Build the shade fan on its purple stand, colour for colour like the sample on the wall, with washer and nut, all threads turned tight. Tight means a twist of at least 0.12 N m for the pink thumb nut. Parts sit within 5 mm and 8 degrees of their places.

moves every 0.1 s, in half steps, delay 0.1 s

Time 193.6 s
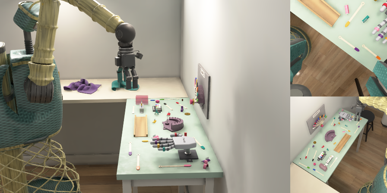C518 R479599595500600500535500406112e390492659

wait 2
Re504494498
Re507486497
R499502502e509478496
R499502502e512474496
Re514470492
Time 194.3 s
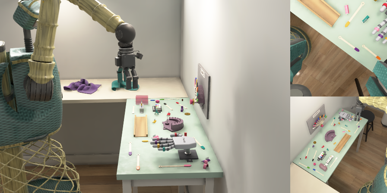C518 R479599595500600500535500406112e392488658

Re515466491
Re518464490
Re518462490
Re519464488
Re519464488
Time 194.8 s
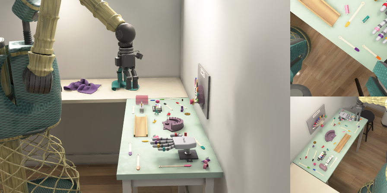C518 R479599595500600500535500406112e396478656

Re518468490
Re515470491
Re514474492
R500496500e511480493
Re508486495
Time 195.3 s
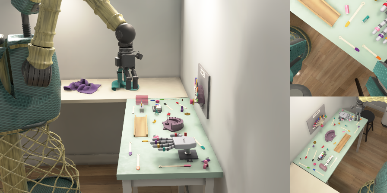C518 R479599595500600500535500406112e401471653

hold
hold
hold
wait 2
R501500503
R501502506500502500500
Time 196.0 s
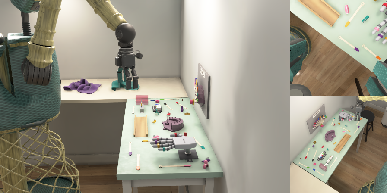C518 R479599595500600500535500406112e401470653

R500502507499504502500e503498499
R502504508499504502500e504498498
R504506512499506502500e506500499
R505510515498508503500e508504503
R507510519498510503500e509504501
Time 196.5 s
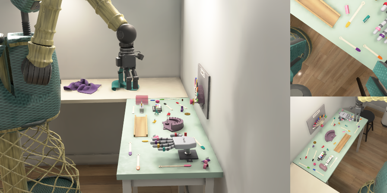C518 R480600597499600499531500405112e403470653

R506512520498512503500e509504501
R508512521498512503500e511502502
R508514524497514505500e512504500
R509516527495514504500e513504501
R509520531495516504500e513506501
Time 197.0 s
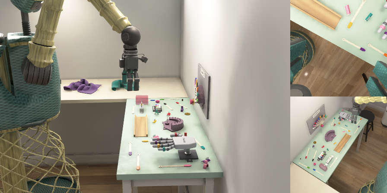C518 R482604603494600497520498402112e406471654

R510520532495518504500e515506502
R511520535495518504500e515506502
R510520537493520503500e515506502
R509522539493520503500e516506501
R510524541492522505500e518508502
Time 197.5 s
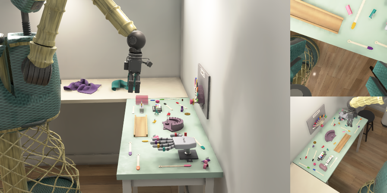C518 R485610612490599493503493400112e410473655

R510526544491522504500e520508503
R511526547492522502500e520508503
R510524549493524500500e518508502
R509526550491524499500e519508500
R509528550491524499500e521508501
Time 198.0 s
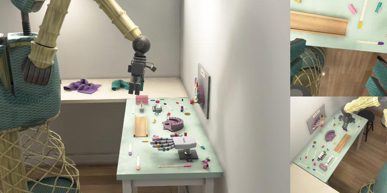C518 R488617624485598487482485403112e416475657

R508528552489524498500e521510501
R507528554489526498500e521510501
R505526555490526496500e521510501
R504526557492526495500e521510501
R503528559492526495500e521510501
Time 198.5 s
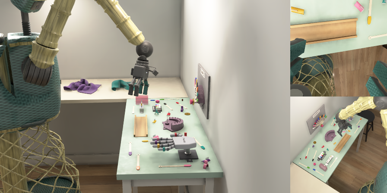C518 R490624638483597481459476412112e421478658

R501528559492526495500e521512501
R501526559491526492500e519510500
R501524559492526490500e519510500
R500524561494526491500e521510501
R498524563494526491500e521512501
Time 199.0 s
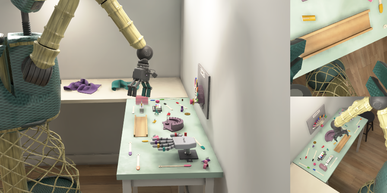C518 R490632654485596477438472427112e427481660

R498522563495524490500e519512500
R495522561496524488500e517510499
R493520560497524489500e517512499
R492520561497524489500e519512500
R492518561497524489500e517512499
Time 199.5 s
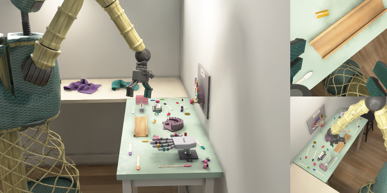C518 R490638671488596475420476445112e432484661

R492516559499524490500e517512499
R490514557499524490500e517512499
R491514556500522488500e517510499
R489512555502520489500e514510500
R488512554502520489500e514510500
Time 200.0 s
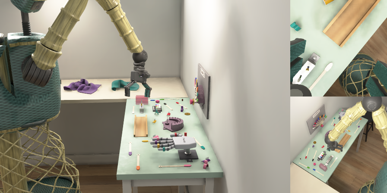C518 R487642687492597475408484464112e436487662

R488510549504520490500e514510500
R489508547503520492500e513508499
R489506545503518492500e513510499
R488506542503516492500e511508497
R489506540504516493500e511508497
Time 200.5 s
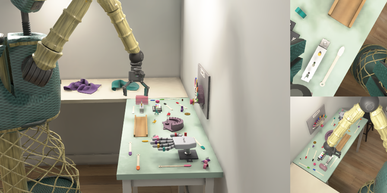C518 R484645700496597478402492481112e439490663

R489506536503514495500e510508499
R490504534503512495500e508506498
R491502530503512495500e508504498
R490502527503512495500e507504497
R492502524504510498500e506504499
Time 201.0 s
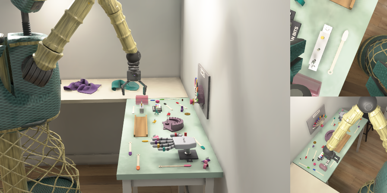C518 R482646709499598480400498494112e442491664

R494502520504508498500e506504499
R495500516502506497500e504502498
R495500511501504498500e504502498
R496500510e503502499
R497500505500502500500e501500498
